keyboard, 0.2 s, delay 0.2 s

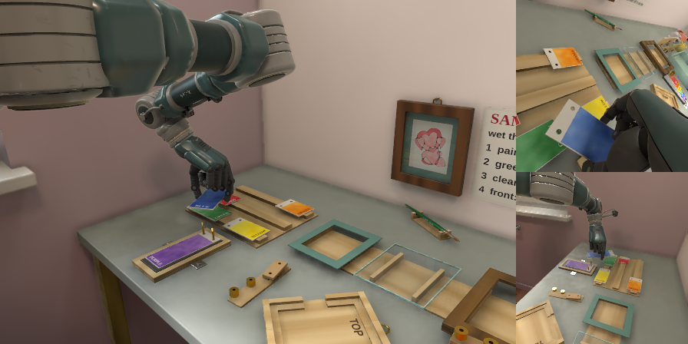R -115 358 825, -2 100 1, 96 2 -28, 35, tips 15 12 125, 15 80 126, 6 44 72, -9 41 64, -21 39 58. Base. Camera 449, -1 35 94, 100 4 0

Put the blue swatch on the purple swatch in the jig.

> a16 f7 s31 e8 x3
